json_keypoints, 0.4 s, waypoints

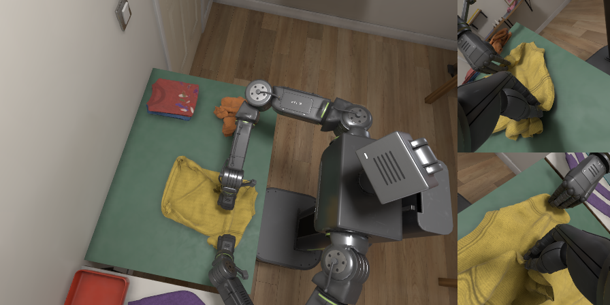R 389 35 45, 0 -33 -94, -1 94 -33, 0, tips 11 32 106, 20 40 105, 4 45 106, -10 38 102, -24 40 92. L 358 205 25, 0 0 -100, -1 100 0, 0, tips 10 -32 106, 14 -44 106, 4 -44 106, -10 -38 102, -23 -40 92. Base. Camera 423 269 1155, 1 -36 -93, -98 -20 7
{"right": {"points": [389.2, 74.8, 158.5, 389.3, 25.7, 48.5, 389.1, 44.5, 41.9], "thumb": [11.0, 32.4, 105.5], "index": [19.6, 40.5, 105.0], "middle": [3.9, 44.6, 105.5], "ring": [-10.4, 38.2, 102.4], "little": [-23.6, 40.2, 91.9]}, "left": {"points": [358.7, 205.7, 144.8, 358.0, 215.5, 24.8, 358.3, 195.5, 24.8], "thumb": [10.1, -31.6, 106.0], "index": [14.3, -43.8, 105.7], "middle": [3.8, -44.1, 105.7], "ring": [-10.4, -38.4, 102.2], "little": [-22.8, -39.7, 92.1]}, "base": [0.0, 0.0, 0.000]}

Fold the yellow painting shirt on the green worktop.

{"right": {"points": [389.0, 80.5, 147.6, 389.5, 31.1, 37.8, 389.3, 49.9, 31.1], "thumb": [14.4, 55.7, 96.0], "index": [16.6, 30.6, 101.0], "middle": [3.7, 38.0, 103.0], "ring": [-10.4, 38.3, 102.3], "little": [-23.5, 40.9, 91.9]}, "left": {"points": [358.5, 205.1, 145.3, 357.8, 214.9, 25.3, 358.0, 194.9, 25.3], "thumb": [15.1, -57.1, 96.3], "index": [16.0, -29.0, 99.7], "middle": [4.1, -38.5, 103.3], "ring": [-10.1, -37.8, 102.5], "little": [-22.7, -40.0, 92.1]}, "base": [0.2, 0.0, 0.000]}
